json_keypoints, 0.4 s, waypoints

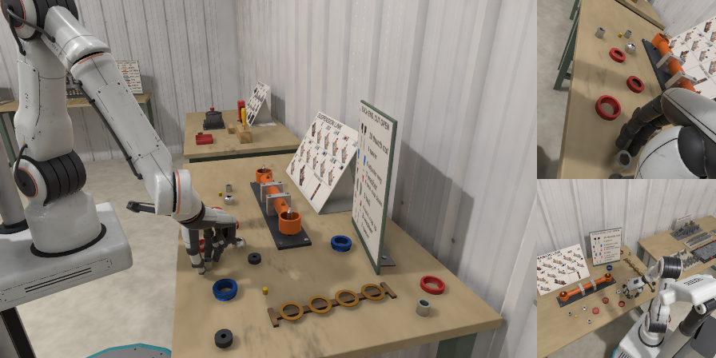R 348 -193 28, 0 1 -100, 76 65 0, 35, tips 21 38 176, 34 95 178, 9 95 178, -14 57 94, -30 55 84. Base. Camera 115 -902 549, 48 79 -38, 85 -53 -3
{"arm": {"points": [348.7, -193.4, 148.3, 327.2, -210.7, 28.2, 369.2, -174.6, 28.3], "thumb": [21.4, 38.0, 176.4], "index": [33.6, 94.7, 177.8], "middle": [8.5, 94.8, 177.5], "ring": [-14.0, 57.0, 93.7], "little": [-30.0, 55.3, 84.4]}, "base": [0.0, 0.0, 0.000]}

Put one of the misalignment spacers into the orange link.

{"arm": {"points": [348.7, -193.4, 148.2, 331.8, -206.7, 28.2, 364.7, -178.5, 28.3], "thumb": [21.5, 44.2, 176.4], "index": [33.6, 88.0, 177.8], "middle": [8.5, 88.1, 177.5], "ring": [-14.1, 57.1, 94.3], "little": [-30.2, 55.2, 83.9]}, "base": [-0.1, 0.2, 0.000]}
